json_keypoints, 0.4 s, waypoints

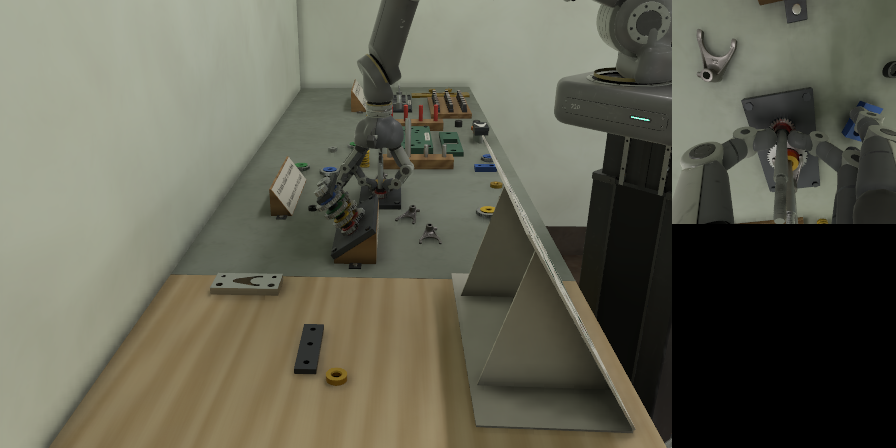R 269 -470 38, 0 0 -100, 60 -80 0, 12, tips 0 -21 158, 30 95 176, 0 15 160, -30 102 174. Base. Camera 1195 663 552, -53 -76 -38, -81 58 -3
{"arm": {"points": [269.1, -469.8, 158.0, 259.3, -456.8, 38.0, 278.7, -482.7, 38.0], "thumb": [0.0, -21.0, 158.5], "index": [30.3, 95.1, 176.2], "middle": [0.0, 14.6, 160.2], "ring": [-30.3, 102.2, 173.9]}, "base": [0.0, 0.0, 0.000]}

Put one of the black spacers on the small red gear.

{"arm": {"points": [269.0, -469.8, 170.2, 258.3, -455.5, 50.3, 279.6, -484.0, 50.2], "thumb": [0.0, -23.5, 158.5], "index": [30.3, 94.7, 176.3], "middle": [0.0, 16.7, 160.3], "ring": [-30.3, 103.2, 173.8]}, "base": [0.3, 0.0, 0.000]}
